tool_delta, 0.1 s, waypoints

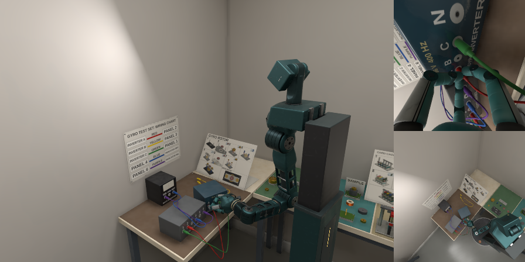R 47 805 1126, -72 48 51, -11 64 -76, 3, tips 0 0 142, 13 7 150, -13 7 150. Base. Camera 867, -1 31 95, 100 4 0

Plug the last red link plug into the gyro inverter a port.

R498500482500500499501t500498500i500500499m501500499 B500500500
